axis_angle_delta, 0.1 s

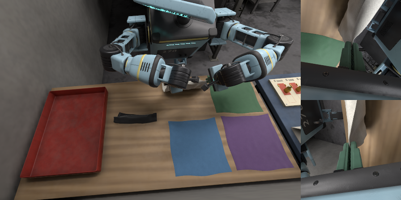R 426 -98 1023, -56 -1 -83, 82 14 -56, 3. L 422 104 1001, -55 -1 -83, -81 -22 54, 3. Base. Camera 863 -209 1597, -51 0 -86, 7 100 -4

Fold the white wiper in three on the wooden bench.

right position: 1.9 0.0 -1.4; rotation: -0.41 -0.91 0.00 0.5; gripper: 0.5
left position: 1.6 0.1 -1.2; rotation: 0.07 -0.99 -0.09 0.1; gripper: 0.4
base: 0.0 0.0 0.0
